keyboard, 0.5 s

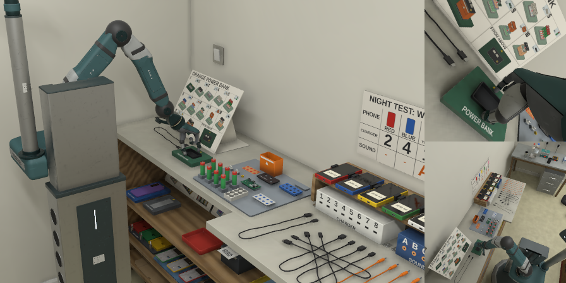R -83 924 2151, 10 99 -13, 82 -1 57, 35, tips 14 13 124, 15 81 125, 6 45 63. Base. Camera 960, 0 38 93, 100 0 0

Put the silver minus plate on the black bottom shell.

> r12 x1 middle 0 -1 9
